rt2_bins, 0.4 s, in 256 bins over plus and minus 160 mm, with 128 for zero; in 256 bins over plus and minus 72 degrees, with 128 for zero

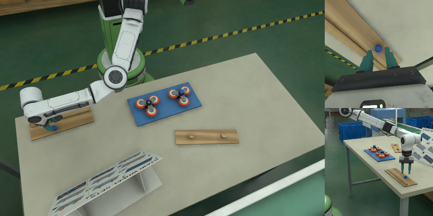R 585 -520 53, 0 0 -100, 84 -53 0, 36. Base. Camera 1209 -295 1041, -45 27 -85, 39 92 8

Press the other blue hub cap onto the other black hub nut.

0 127 128 107 127 128 128 255 128 128 128
